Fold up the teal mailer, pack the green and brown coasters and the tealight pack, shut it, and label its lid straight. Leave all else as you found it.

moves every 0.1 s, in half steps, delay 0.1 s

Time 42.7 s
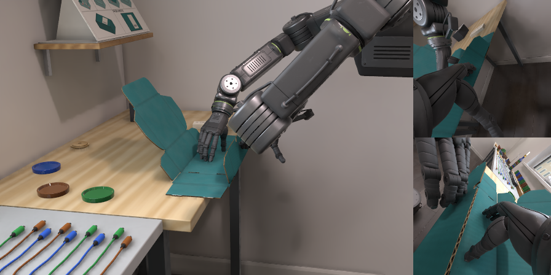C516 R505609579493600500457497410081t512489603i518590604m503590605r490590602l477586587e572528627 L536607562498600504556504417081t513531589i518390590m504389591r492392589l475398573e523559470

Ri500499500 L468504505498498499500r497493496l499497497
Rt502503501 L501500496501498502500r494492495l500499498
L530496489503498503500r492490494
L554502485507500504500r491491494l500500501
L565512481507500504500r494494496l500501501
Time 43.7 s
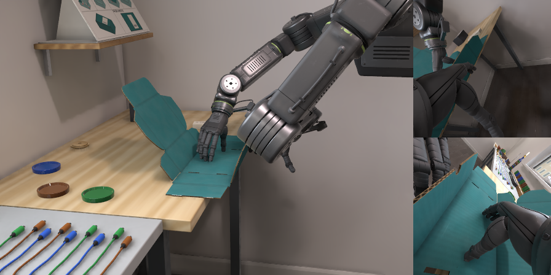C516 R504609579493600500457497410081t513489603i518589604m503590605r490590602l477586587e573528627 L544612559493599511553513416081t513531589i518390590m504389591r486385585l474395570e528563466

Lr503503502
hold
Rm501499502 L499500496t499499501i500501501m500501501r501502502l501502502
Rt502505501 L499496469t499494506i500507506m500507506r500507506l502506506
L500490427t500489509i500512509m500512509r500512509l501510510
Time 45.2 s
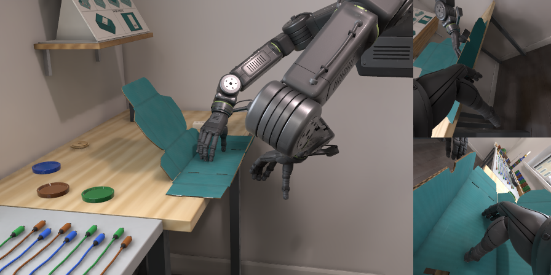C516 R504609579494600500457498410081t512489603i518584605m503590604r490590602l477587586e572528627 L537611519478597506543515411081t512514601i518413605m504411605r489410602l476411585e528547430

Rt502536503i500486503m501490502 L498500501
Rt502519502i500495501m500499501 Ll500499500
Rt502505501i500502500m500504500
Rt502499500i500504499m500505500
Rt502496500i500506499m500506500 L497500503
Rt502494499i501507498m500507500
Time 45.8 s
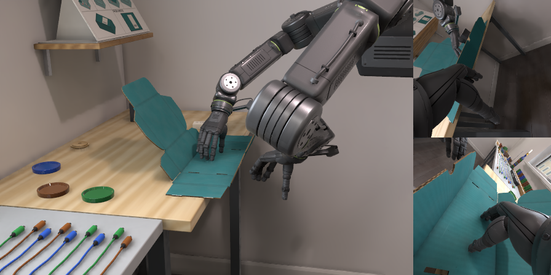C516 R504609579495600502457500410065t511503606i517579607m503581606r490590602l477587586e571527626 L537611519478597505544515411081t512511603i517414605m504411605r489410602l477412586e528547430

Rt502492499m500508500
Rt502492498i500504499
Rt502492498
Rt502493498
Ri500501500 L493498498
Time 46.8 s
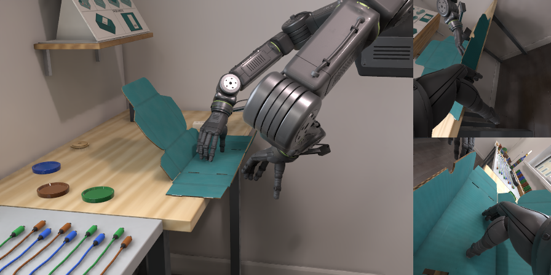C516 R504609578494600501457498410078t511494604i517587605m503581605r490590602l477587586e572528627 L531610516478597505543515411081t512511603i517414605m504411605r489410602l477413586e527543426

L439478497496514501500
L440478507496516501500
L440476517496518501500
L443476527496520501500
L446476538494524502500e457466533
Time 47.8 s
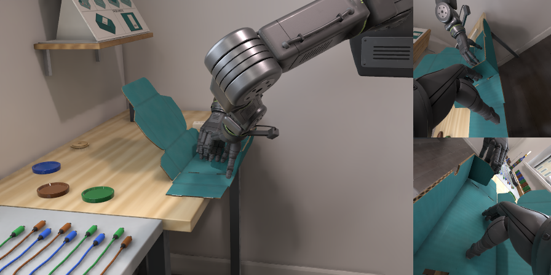C516 R504609578494600501457498410078t511494604i517587605m503581605r490590602l477587586e572528627 L509600528476597506513509401081t512511603i517415605m503411606r489410602l477413586e512527436

L539506547497526520500i500495498
L545514533499518517500i501494498
L540518522499512513500i501493498
L527512513i501493497
L512506505i501494498
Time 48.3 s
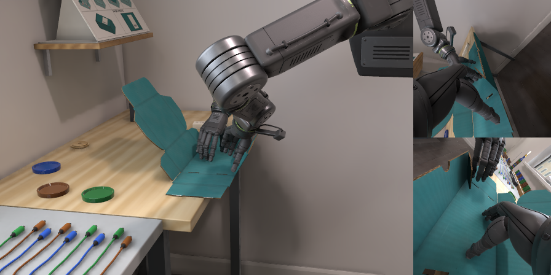C516 R504609578494600501457498410078t511494604i517587605m503581605r490590602l477587586e572528627 L516602538465593508494506400081t512511603i517413605m503410605r489410602l477413586e510532446

Lm500501500
hold
Li501500500
hold
Li501501501
hold
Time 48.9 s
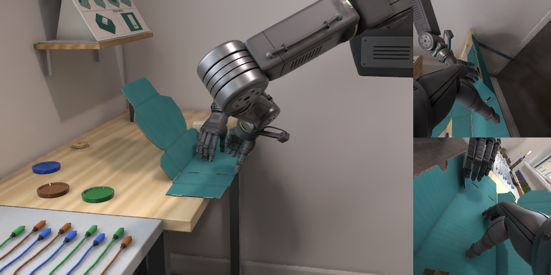C516 R504609578494600501457498410078t511494604i517587605m503581605r490590602l477587586e572528627 L517602539464593509493506400081t512510603i518408603m503411605r489410602l477413586e510533447

Li501502501
L502500499i501502501
L502502499
hold
hold
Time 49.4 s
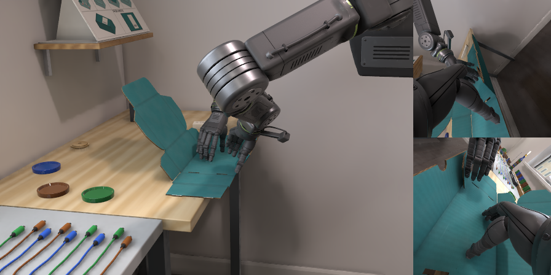C516 R504609578494600501457498410078t511494604i517587605m503581605r490590602l477587586e572528627 L517602539464593509493506400081t512511603i518410604m503411605r489410602l477413586e510533446

L500500500i500501501
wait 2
L483492490500494494500
L457480475500488485500
L445468462503480480500i500501500
L449460454502476479500
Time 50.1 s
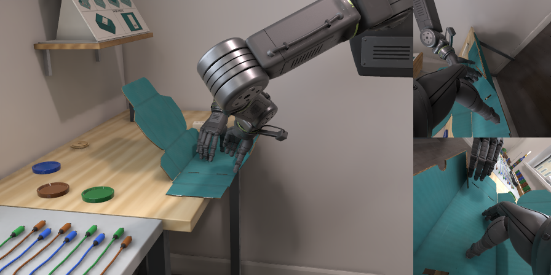C516 R504609578494600501457498410078t511494604i517587605m503581605r490590602l477587586e572528627 L515601537467594508496507400081t512511603i518411604m503411605r489410602l477413586e510531444

L462442455501480483500i500499500e504440449
L471418458502488491500e505426451
L471424465499488490500e504430462
L465452471494482481500
L455484473492478473500
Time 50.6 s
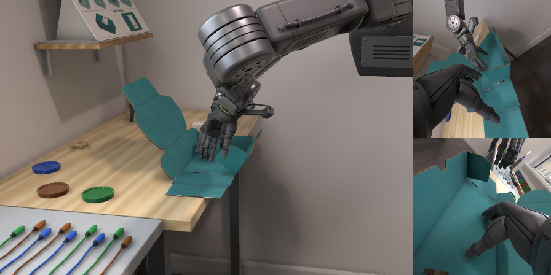C516 R504609578494600501457498410078t511494604i517587605m503581605r490590602l477587586e572528627 L506587527477597505511508401081t512511603i518410604m503411605r489410602l477413586e511517433

L447500474492474471500
L444506472492472471500
L444506472491472469500
L442506473491472469500
L442506473491472469500
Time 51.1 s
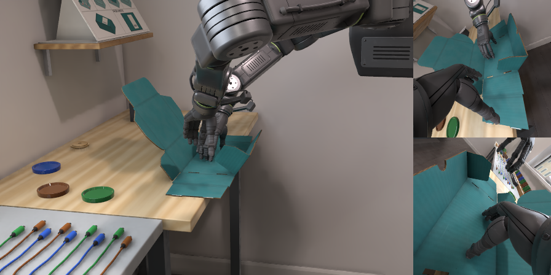C516 R504609578494600501457498410078t511494604i517587605m503581605r490590602l477587586e572528627 L496586521499600497530498405081t512511603i518410604m503411605r489410602l477413586e510510433

L443508475492472471500
L443512477492472471500
L438522487495478476500
L427538498495484483500
L418554513e478538560
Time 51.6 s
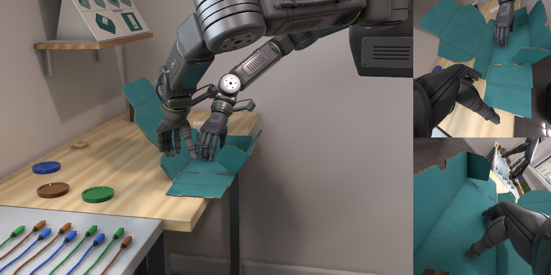C516 R504609578494600501457498410078t511494604i517587605m503581605r490590602l477587586e572528627 L483589515523597494547483413081t512511603i518410604m503411605r489410602l477413586e508508436

L414566525e475548578
L436554523500498500500
L465532514
hold
hold
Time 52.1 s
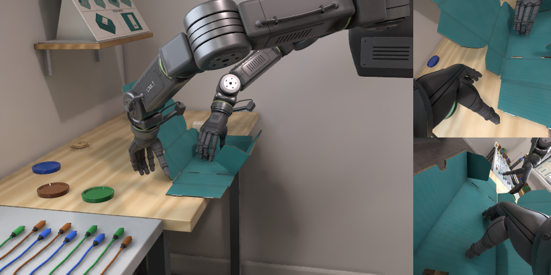C516 R504609578494600501457498410078t512494604i517587605m504581605r490590602l477587586e572528627 L468600518528596493550480416081t512511603i518410604m503411605r489410602l477413586e504517449

hold
L502506516
L505510532
L506514544
L508512543499502498500
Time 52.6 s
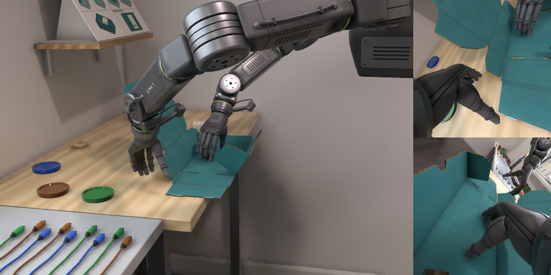C516 R504609578494600501457498410078t511494604i517587605m503581605r490590602l477587586e572528627 L468601521527596494550480416081t512511603i518410604m503411605r489410602l477413586e504517451

L515504531
L525494514500502500500
L536486496503506510500
L546484487507512517500e506468457
L556484484510518522500e509468452
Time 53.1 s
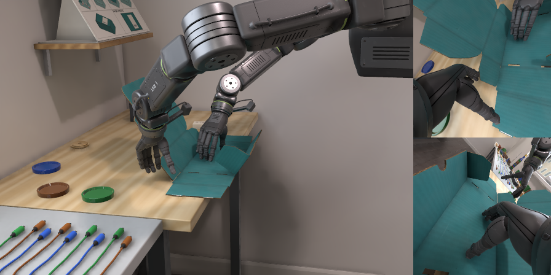C516 R504609578494600501457498410078t511494604i517587605m503581605r490590602l477587586e572528627 L472601526526596493549481415081t512511603i518410604m503411605r489410602l477413586e503517453

L563488486510520522500e511474453
L565494494507520519500i500502501e512486461
L563498501506518513500e509500474
L543500504504512507500e505502488
L522500504e501502498
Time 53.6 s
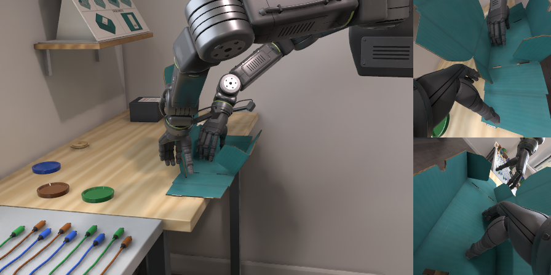C516 R504609578494600501457498410078t511494604i517587605m503581605r490590602l477587586e572528627 L483599524511599497539493408081t512511603i517410604m503411605r489410602l477413586e505512444

L507500502
L502500501500502500500
hold
hold
L520508519501514504500i501500500
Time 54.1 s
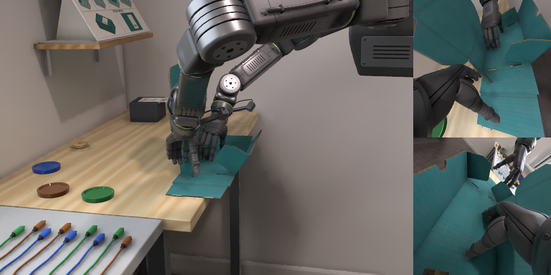C516 R504609578494600501457498410078t511494604i517587605m503581605r490590602l477587586e572528627 L487598524508600498536495407081t512511603i517411604m503411605r489410602l477413586e505512443

L535514536502526508500
L534514546505536509500
L520506546504540507500i502499500e483494551
L504498543502542508500e485490548
L495492539503540510500e490494536
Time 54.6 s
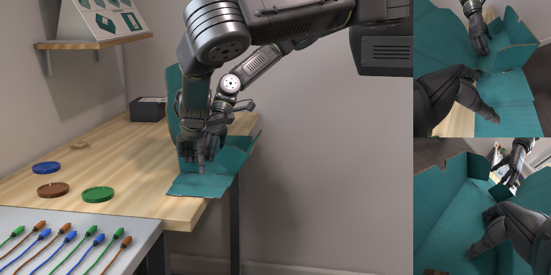C516 R504609578494600501457498410078t511494604i517587605m503581605r490590602l477587586e572528627 L492601531503600499517499402081t512511603i518412605m503411605r489410602l477413586e503513449

L485488542504536513500i499499500m501498500e492500536
L473490545505528517500e493508535
L468496547503518518500
L466504541502510516500
L467512537502504514500
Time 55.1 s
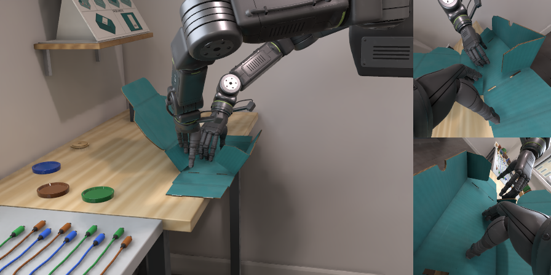C516 R504609578494600501457498410078t511494604i517587605m503581605r490590602l477587586e572528627 L488599540493600502492501400081t512511603i518412605m504410606r489411603l477413586e501513458

L471518531503502510500r500498499
L481516522502500506500m500501500
Lr500498499
L497502503501500502500
Lr499498500
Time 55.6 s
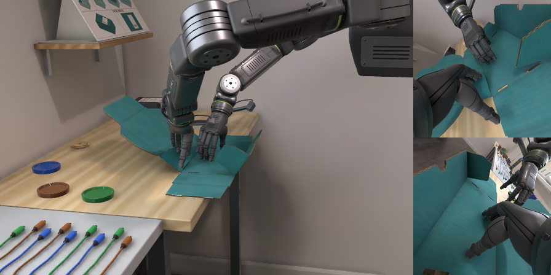C516 R504609578494600501457498410078t511494604i517587605m503581605r490590602l477587586e572528627 L483601547487599503490502400081t512511603i518412605m504410606r490410602l477413586e501517463

hold
hold
R504514501 L519490480498500494500
R504506501 L536482458496498487500
R504500501 L543482446497488482500
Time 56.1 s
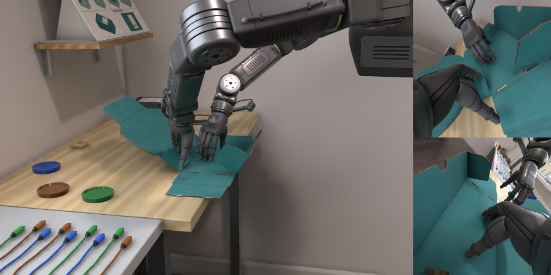C516 R504609579494600501457498410078t511494604i517587605m503581605r490590602l477587586e572528627 L484600545488599503490502401081t512511603i518412605m504411606r489408602l477413586e501516462

R504492499t501497499 L536486446496478480500r500501500
R503486497m500506500e494484502 L529482448496472480500
R503480497e494480502 L522470452497474482500e508480450
R504478499t500498499i500502499 L513440457497482490500e514472442
R502478499 L505416465e514462448
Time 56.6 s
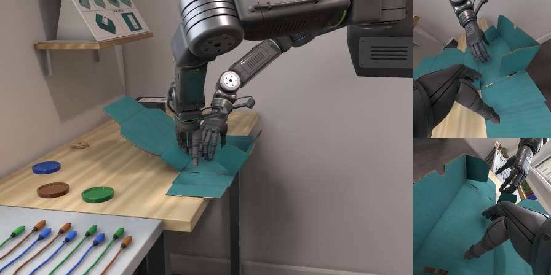C516 R505607579495600501457499410081t512491603i517587605m503589606r490590602l477587586e572525628 L491596533501600500507500400081t512511603i518412605m504411606r489409602l477413586e503511451

R502486499t500499500 L502430479
R502492499 L502462491499500498500
hold
hold
hold
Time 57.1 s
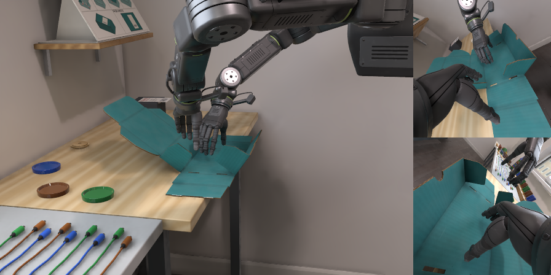C516 R505604579495600502457499410081t512489603i517586605m503589606r490590602l477587586e572523628 L491585530502600499509499400081t512511603i518412605m504411606r489409602l477413586e505505443

hold
hold
L504500499
L506498498
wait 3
R502454506 L519502544501502504500
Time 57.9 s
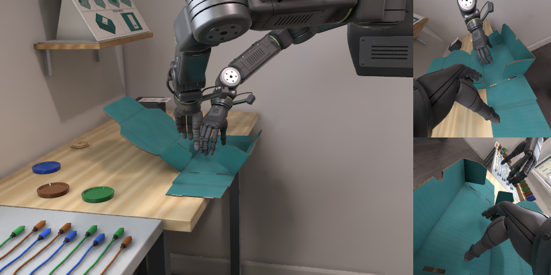C516 R505604579495600502457499410081t512490603i517586605m503589606r490590602l477587586e572523628 L491585529503600499509499400081t512511603i518412605m504411606r489409602l477413586e505505443

R503416518500502500500 L536504588500504506500
R504416551499514498500e530446533 L549504619501506510500
R508448587498528494500e539464533 L552502624501506510500
R510478614497536490500e546482530 L550506625503504510500
R509494626497540490500e547494526 L544518616502504508500
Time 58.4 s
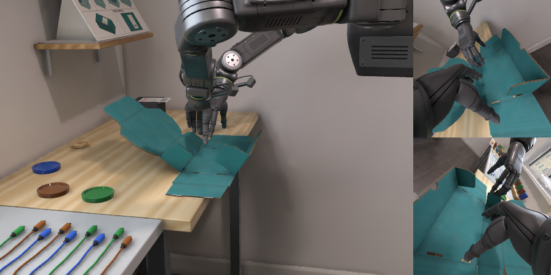C516 R505593584496600502452499412081t512490603i517586605m503589606r490590602l477587586e577515634 L496586544499600499506499400081t512511603i518412605m504411606r489409602l477413586e501507458

R508500631499540490500 L531554585
R508504631499542490500 L518588547
R508504631499542490500 L509596516
R505506626500540492500 L505584503
R486520610500534492500 L501560498
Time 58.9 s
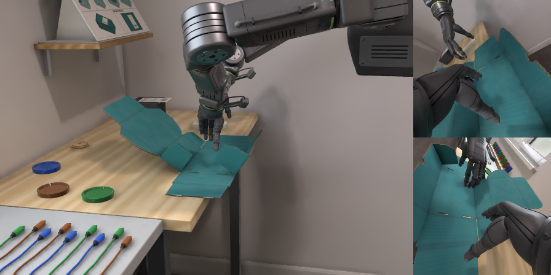C516 R507592616504600499426503433081t512490603i517586605m503589606r490590602l477587586e587515639 L504599564495600500504500400081t512511603i518412605m504411606r489409602l477413586e501519475

R461536588500526494500e450536471 L499544498
R431556555e410556441 L499536496
R417566528e385572410 L501532498
R435552506 L501520496
R467528495 L503514495m499499500
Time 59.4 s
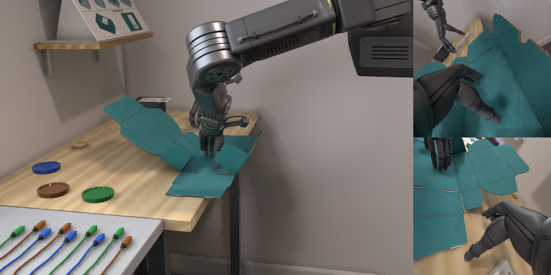C516 R497601634509600497415506447081t512490603i517586605m503589606r490590602l477587586e576524631 L503609564495600501504501400081t512511603i518412605m504411605r489409602l477413586e503527477

hold
Lm499500501
L501512498t501500500
hold
hold
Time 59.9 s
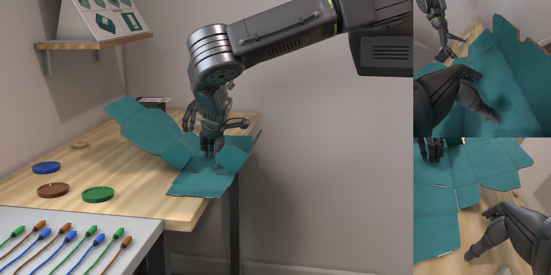C516 R493604634508600498415506447081t512490603i517586605m503589606r490590602l477587586e570528625 L504609564494600502504502400081t512511603i517412605m503411604r489409602l477413586e504528476

Li500498499m499499502
R498498499
hold
R499500498500502500500 Li500498499
Lt502499500
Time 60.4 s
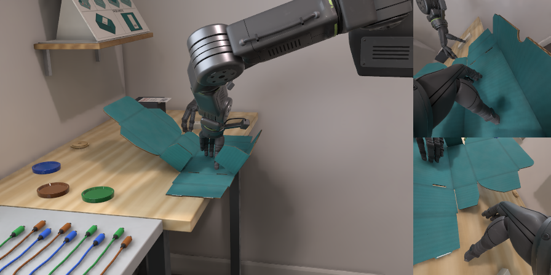C516 R493604634508600498415506447081t512490603i517586605m503589606r490590602l477587586e569528624 L503609564494600502504503400081t512511603i517413605m504410605r489409602l477413586e504528476

hold
hold
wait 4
L501512498496498499500t502498500
hold
Lt502497500
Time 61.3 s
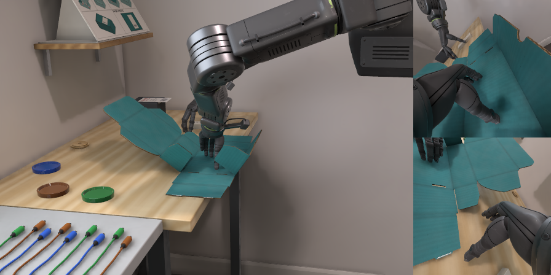C516 R493604634508600498415506448081t512490603i517586605m503589606r490590602l477587586e570528624 L503609564494600503504503400081t513510603i517414605m504410605r489409602l477413586e504528476

Lt503497501m498499502
R499500498 Lt503496501
R496508487 Lt501496502i501500500m499502501
R490516472 Lt500490502i500504501m499504500
R487524462 Lt500481503i500508502m500507500
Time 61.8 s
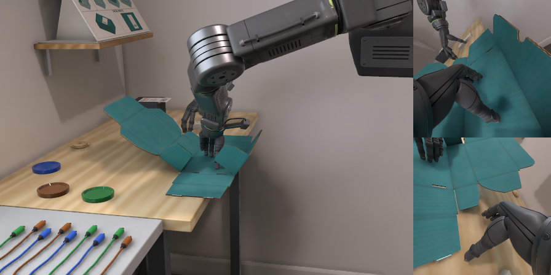C516 R492605633508600498415506448081t512490603i517586605m503589606r490590602l477587586e569528624 L504609564494600503504503400081t513510603i518415605m504410606r489409602l477413586e504528476

R486522458500498500500 Lt500482503
R491514463499498498500 Lt500484504i500502501m500505501
R501500473499498496500 Lt500490503i500499500m500503501
R518484484498498492500 Lt500494502i500497500m500502501
R534468494497494490500 Lt500497500i500497499
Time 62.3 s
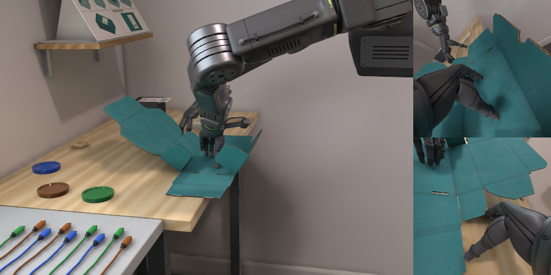C516 R491608625510599497415507447081t512490603i517586605m503589606r490590602l477587586e568530622 L504609564494600501504502400079t513506605i517417606m504411605r489409602l477413586e504527477

R548458499497490490500 Lt500499500i500497499m500501501
R555458495496486493500i501504499 Lt500501500i500496499
R557464490496482495500i501505499e543464540 Lt500501500
R558468483496482499500e546468539 Li500496499
R560482477498482507500i501503499e557474538 Lt500502499
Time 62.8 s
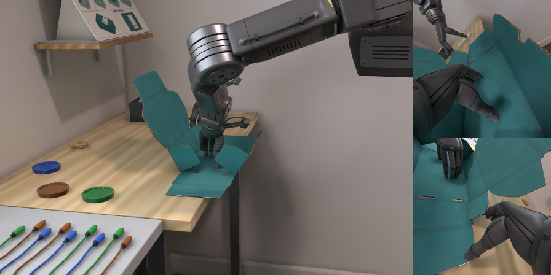C516 R501600624515599497421510439081t512490603i517589604m503589606r490590602l477587586e576522631 L504609564494600502504502400081t513507604i517414605m504411605r489409602l477413586e504527477

R560492470500484515500 Li500498499
R543498475 Lm499500500
R523498485500496506500i501499501
Ri501498501
Lt501501500m500499501
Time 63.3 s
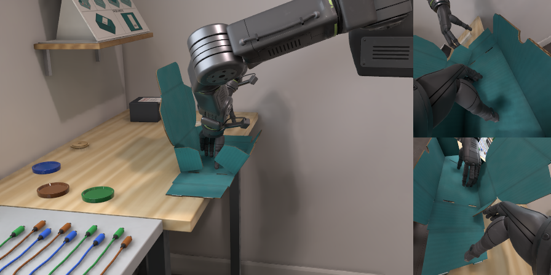C516 R511599620508600498426505433081t512490603i518591603m503589606r490590602l477587586e587518638 L504609565494600501504502400081t512508604i517414605m503412604r489409602l477413586e504528477

Ri501498501
R501500496500498500500
R503502480499486502500
R504504463499472502500
R499506454499464504500i501499500
R493506454499460504500
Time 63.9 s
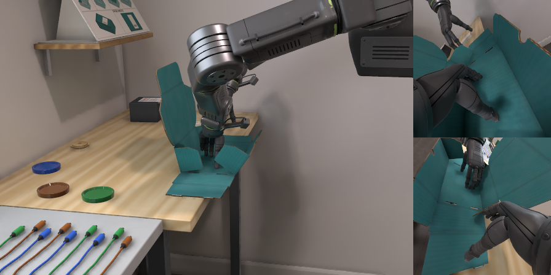C516 R511599617507600498431504428081t512490603i518589604m503589606r490590602l477587586e587519638 L504609565494600502504502400081t512508604i517414605m504411605r489409602l477413586e504528477

R486502458500460508500i501501500
R481496462501462510500
R472492462502466516500i500501500
R460492464506470519500i499500500e467504480
R454496470506480521500m501502499
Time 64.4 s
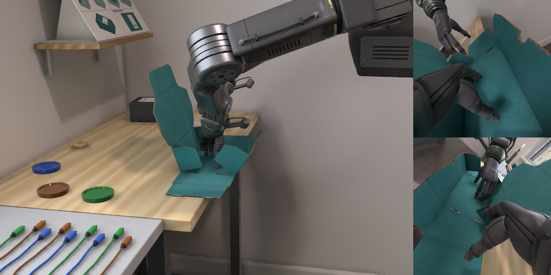C516 R508599608501600500455500411081t512490603i519589604m503588606r490590602l477587586e581523634 L504609565494600502504502400081t512508604i517414605m504411605r489409602l477413586e504528477

R453504474506490519500
R457512479504496515500
R460518482503500512500r499503499
R473516487m500499500
R486508494501500504500r499503499
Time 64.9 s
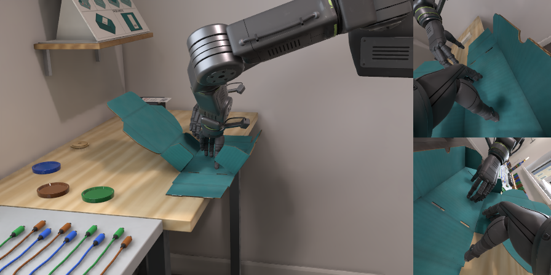C516 R497600603488599503463498407081t512490603i518589604m504590605r490588602l477587586e575525630 L504609565494600502504502400081t512508604i517414605m504411605r489409602l477413586e504528477

hold
Rr500502500
hold
hold
hold
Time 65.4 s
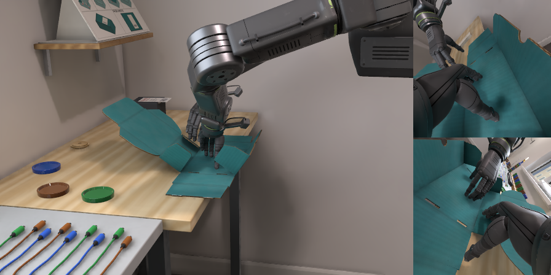C516 R495601602486599503464498407081t512490603i518589604m504589605r489591602l477587586e574526628 L504609564494600502504502400081t512508604i517414605m504411605r489409602l477413586e504528477

hold
hold
Rr500499500
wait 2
R528490511498500492500t500495497i500505497m499505497r500505497l500504498
R553480524498502484500t500490494i500511493m499511494r500511493l500508494
R562478534496512478500t501485491i500515491m500513492r500515490l499512491
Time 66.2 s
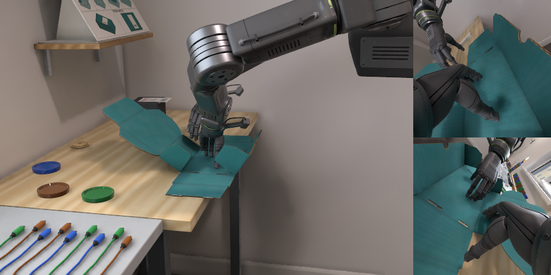C516 R498601603488599503463498407081t513488602i518591604m503592603r490593601l477589585e575526629 L503609564494600502504502400081t513508604i517414605m504411605r489409602l477413586e504528477

R554480536493520475500t498487491i500514490m500513491r500517487l498513489e530472525
R542466536494524479500t500492494i500509493m500509494r500510492
R529448535495520483500t500496496r500503497l499505495
R515432525497518490500r500499501
R501430512499518496500
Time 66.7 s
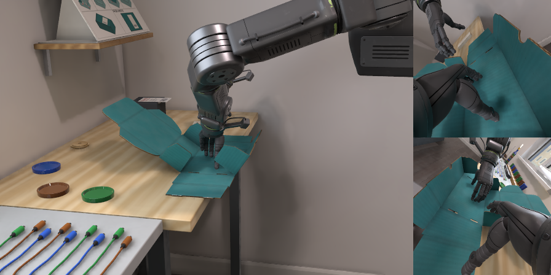C516 R508594611502600500452501412081t512472592i518607593m503607594r489610588l475602574e583519636 L504609564494600502504502400081t512508604i517413605m504411605r489409602l477413586e504527477

R494446500498526501500r500499501
R490468493499534502500
R486482487499540504500e513476509
R484490482499542504500e508474506
R484490480499544504500e501470504
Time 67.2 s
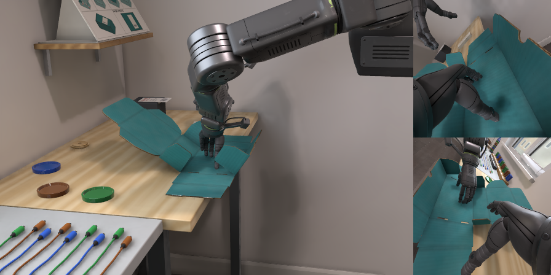C516 R507583611502600498431500427081t513472591i518607592m503608594r490608590l475603572e588512639 L504609564494600502504502400081t512508604i517413605m504411605r489409602l477413586e504527477

R483492478499544504500 Le500498508
R481492478500542506500
R483492478500542506500e482466495
R483492478499542504500e486478496
R485492477499542504500e491494498
